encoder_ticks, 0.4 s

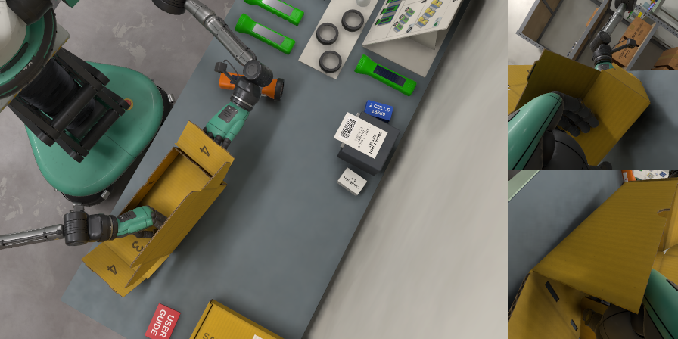R joints 64 53 -67 107 59 -34 -48, 593 -110 26, 70 -4 -72, 6 100 1, 0, tips 17 45 121, 19 58 125, 5 52 122, -11 52 119, -27 56 108. L joints 49 37 -25 80 113 -75 -89, 576 134 90, 28 -57 -78, 16 82 -55, 47, tips 15 -17 124, 21 -79 125, 5 -79 125, -12 -82 122, -27 -82 109. Torso joints 190. Base. Camera 814 -9 1339, -11 13 -99, 78 63 0
2775,2651,1289,3263,2720,1659,1503,0,17,45,121,19,58,125,5,52,122,-11,52,119,-27,56,108,2608,2469,1763,2955,3336,1196,1031,47,15,-17,124,21,-79,125,5,-79,125,-12,-82,122,-27,-82,109,190,0,0,2048

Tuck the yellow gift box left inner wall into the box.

2759,2635,1285,3268,2656,1640,1552,0,21,74,104,20,35,114,5,48,121,-11,52,119,-27,56,108,2627,2508,1765,2910,3332,1131,1041,53,15,-13,124,22,-81,125,4,-81,125,-13,-81,122,-28,-83,109,189,0,0,2048
